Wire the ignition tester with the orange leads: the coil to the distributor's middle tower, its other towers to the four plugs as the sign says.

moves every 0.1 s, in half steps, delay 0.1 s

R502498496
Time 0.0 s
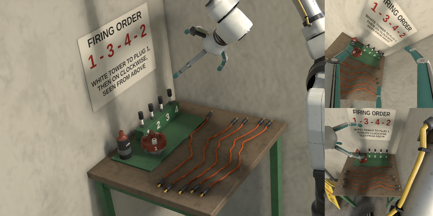C529 R506673644458560568570474566175t500404700i583548700m417548700e585604663

B501503500
B504513499
B507525499
R493498486 B510538498
B513548498
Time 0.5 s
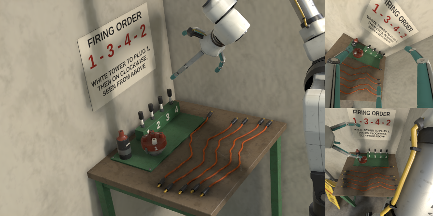C529 R502673640458560568570474566175t500404700i583548700m417548700e581604659

B516555497
B517558497
B518559497
B517558497
B516555497
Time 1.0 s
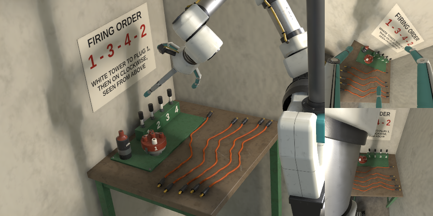C529 R480673614459560569571473565175t500404700i583548700m417548700e561603634

B514549498
B512541498
B509531499
B506519499
hold
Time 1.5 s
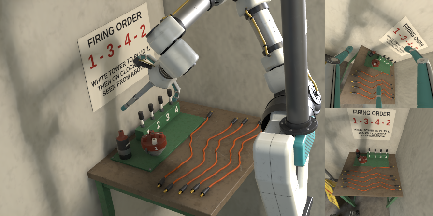C529 R465673597460560570572473565175t500404700i583548700m417548700e547604618

hold
hold
hold
hold
hold
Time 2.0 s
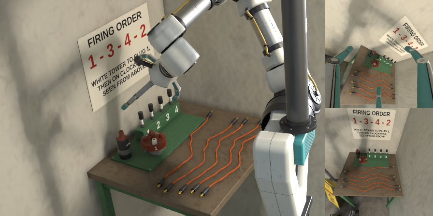C529 R466673599459560569572474565175t500404700i583548700m417548700e546604617

hold
hold
hold
hold
hold
